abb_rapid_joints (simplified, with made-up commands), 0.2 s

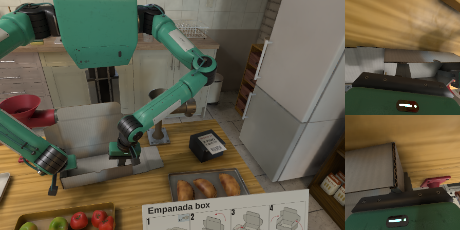R joints 81 35 -123 87 115 -75 -135, 460 -226 19, -59 3 -81, -5 -100 0, 9. L joints 74 17 -103 85 -92 61 63, 541 -24 38, -12 -23 -97, -5 -97 23, 0. Torso joints 757. Base. Camera 1157 -93 717, -75 34 -57, 37 93 7
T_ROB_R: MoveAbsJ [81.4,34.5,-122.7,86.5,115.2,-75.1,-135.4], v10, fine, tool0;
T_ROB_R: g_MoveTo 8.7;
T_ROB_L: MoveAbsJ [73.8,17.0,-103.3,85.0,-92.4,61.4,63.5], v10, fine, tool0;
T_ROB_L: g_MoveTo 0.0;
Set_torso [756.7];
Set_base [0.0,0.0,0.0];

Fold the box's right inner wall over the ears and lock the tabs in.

T_ROB_R: MoveAbsJ [79.6,33.0,-122.4,82.5,117.6,-78.0,-138.4], v80, fine, tool0;
T_ROB_R: g_MoveTo 0.3;
T_ROB_L: MoveAbsJ [73.9,20.2,-104.0,89.2,-93.5,60.8,64.7], v150, fine, tool0;
T_ROB_L: g_MoveTo 0.1;
Set_torso [755.6];
Set_base [-0.1,-0.2,0.0];
